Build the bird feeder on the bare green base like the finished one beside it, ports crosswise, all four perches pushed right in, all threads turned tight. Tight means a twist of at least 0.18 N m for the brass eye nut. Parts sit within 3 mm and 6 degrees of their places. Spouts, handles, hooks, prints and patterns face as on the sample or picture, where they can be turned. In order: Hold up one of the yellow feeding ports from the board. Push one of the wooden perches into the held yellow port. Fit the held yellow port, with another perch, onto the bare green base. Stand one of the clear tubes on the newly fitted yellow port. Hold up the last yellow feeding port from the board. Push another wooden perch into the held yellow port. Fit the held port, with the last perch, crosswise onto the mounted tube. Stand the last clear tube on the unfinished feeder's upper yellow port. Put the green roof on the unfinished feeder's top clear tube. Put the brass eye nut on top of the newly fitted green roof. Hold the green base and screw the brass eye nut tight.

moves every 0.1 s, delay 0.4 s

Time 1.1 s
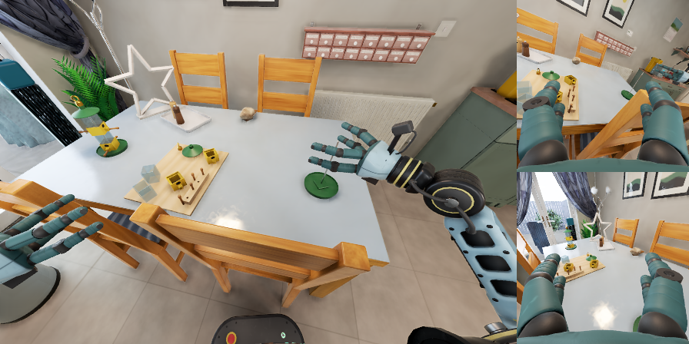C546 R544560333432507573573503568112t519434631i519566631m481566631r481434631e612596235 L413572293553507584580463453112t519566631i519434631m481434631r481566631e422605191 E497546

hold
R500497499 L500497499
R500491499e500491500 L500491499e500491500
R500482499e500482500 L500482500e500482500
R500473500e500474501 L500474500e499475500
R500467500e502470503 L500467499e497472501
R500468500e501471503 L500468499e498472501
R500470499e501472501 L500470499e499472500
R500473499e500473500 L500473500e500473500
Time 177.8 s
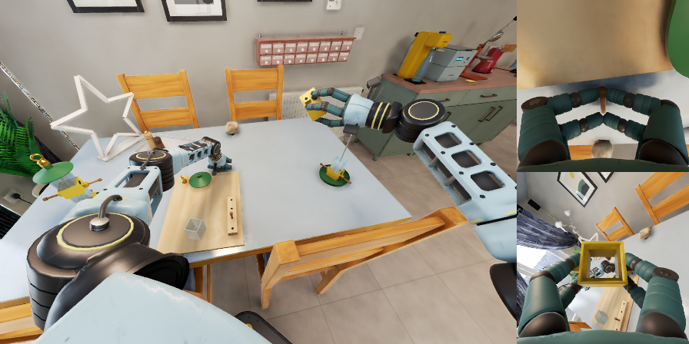C545 R541551366424514563552571547051t519466631i519533631m481533631r481466631e589559256 L451656417502591540400500505004t519509609i519489609m481494608r481506608e433575326 E534545

L500493498r500497498
L500490498i500505497r500496497
L501489498
L501491498
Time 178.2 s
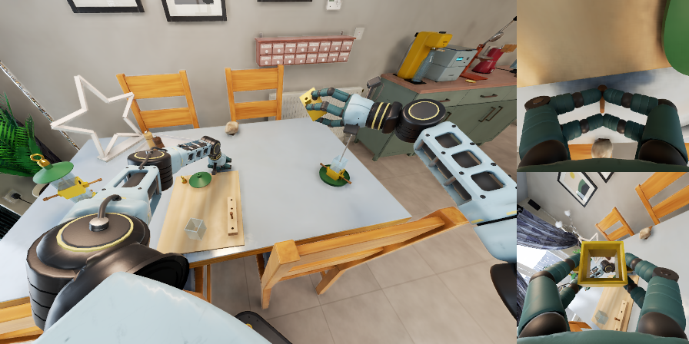C545 R541551366424514563552571547051t519466631i519533631m481533631r481466631e589559256 L451655417502591541400500505001t519508608i519491608m481495608r481506607e433574326 E534545

hold
L500497498
hold
hold
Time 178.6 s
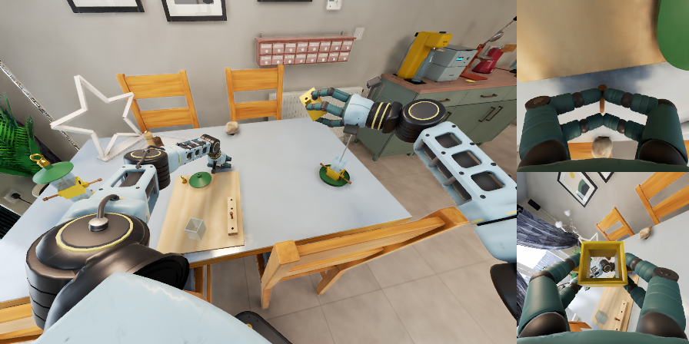C545 R541551366424514563552571547051t519466631i519533631m481533631r481466631e589559256 L451652417502591541400500505001t519508609i519491608m481494608r481506608e431573326 E534545

R500497498 L500496498
R500490498e498490502 L500490498e503491501
R500481498e498481502 L500480498e503482501
R500472497e498473502 L500472498e503474501
R500469497e498470502 L501467498e502472501
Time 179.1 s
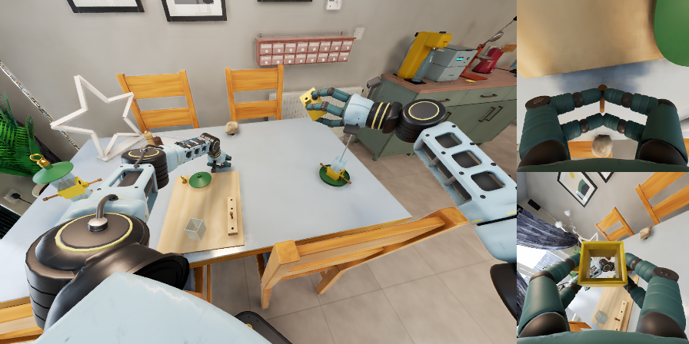C545 R541551366424514563552571547051t519466631i519533631m481533631r481466631e589559256 L451652417502591541400500505001t519508609i519491608m481494608r481506608e431573326 E534545

R500469497e497471502 L501468498e502473501
R500475498e497475502 L501474498e504476501
R500485498e497483501 L500484498e506484501
hold
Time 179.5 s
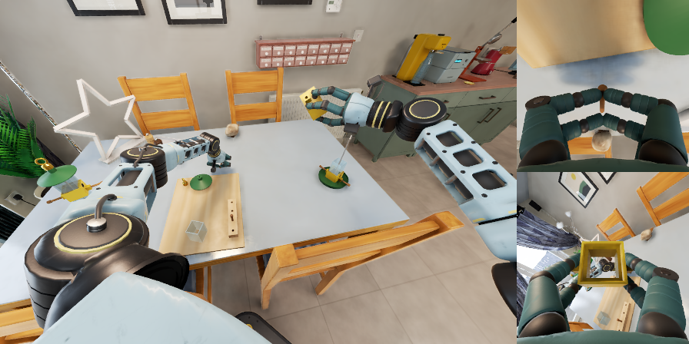C545 R541550366424514563552571547051t519466631i519533631m481533631r481466631e589558256 L451651417502591541400500505001t519508609i519491608m481494608r481506608e430572326 E534545

hold
hold
hold
L500488498
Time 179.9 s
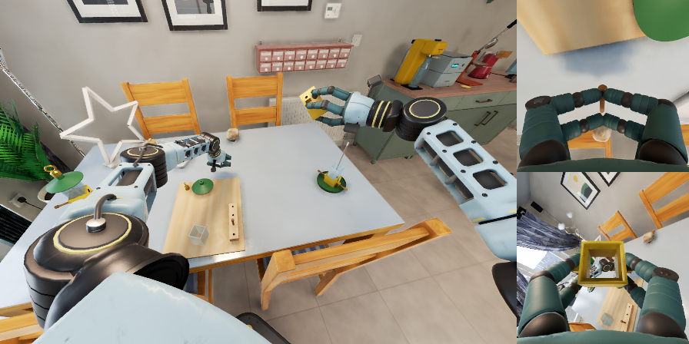C545 R541551366424514563552571547051t519466631i519533631m481533631r481466631e589559256 L451651417502591541400500505001t519508609i519491608m481494608r481506608e431572326 E534545

L501477497
L502464497500499499500
L502455497
L504445496499498497500t500496498i501506496m500505497r500495497
L506437495499498496500t500496497i501507495m500506496r500494496
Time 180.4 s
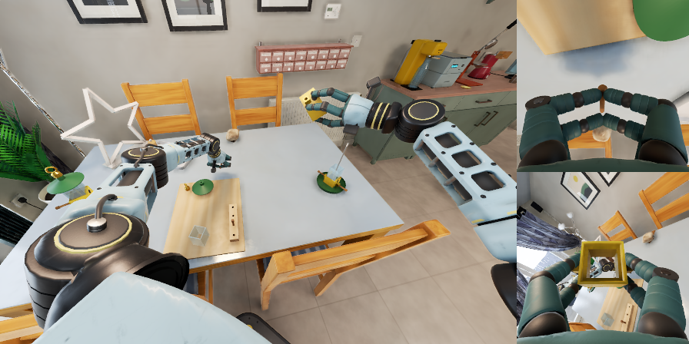C545 R541551366424514563552571547051t519466631i519533631m481533631r481466631e589559255 L451650417502591541400500505001t519508609i519491608m481494608r481506608e429571325 E534545

L510431493498497494500t500495496i501508494m500507495r500493495
L513429492497496493500t500494496i501509493m500508494r500492494
L516429490496496491500t500493495i501510492m500509493r500491493
L519430489495495489500i501512491m500510492r500490492
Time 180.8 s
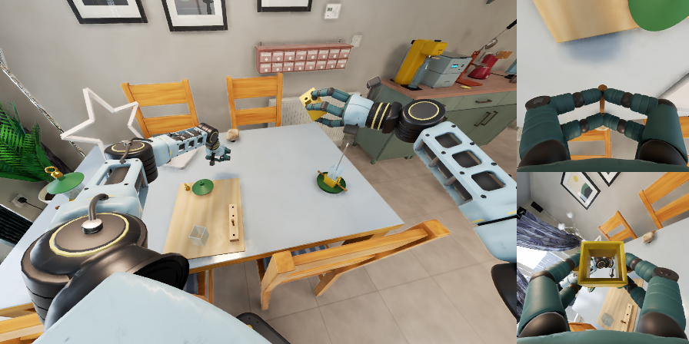C545 R541551366424514563552571547051t519466631i519533631m481533631r481466631e589559255 L452636417503591540400502504001t519508609i519491608m481494608r481506608e423565324 E534545

L523432487494494487500i501512491e501481502
L526434485493493485500i501512491
L529436483492493484500t500492494i501512491
L532439481491493482500
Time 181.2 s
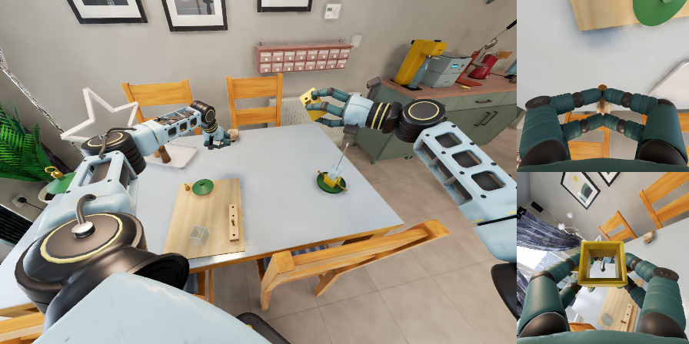C545 R541551366424514563552571547051t519466631i519533631m481533631r481466631e589559256 L457613414509592538401510499001t519508609i519491608m481495607r481506607e419559323 E534545

L535441480490494481500
L536444478489494480500
L538446476488495480500
L538448475488495480500
